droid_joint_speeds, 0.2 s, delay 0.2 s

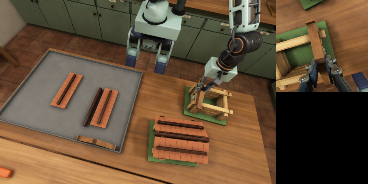R joints -44 33 -7 100 5 47 36, 427 316 119, 0 0 -100, -4 -100 0, 19. Torso joints 414. Base. Camera 840 53 671, -49 -5 -87, -23 97 8

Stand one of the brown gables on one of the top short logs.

[0.00, 0.00, 0.00, 0.00, 0.00, 0.00, 0.00, 0.75, 0.000, 0.000, 0.000, 0.00]
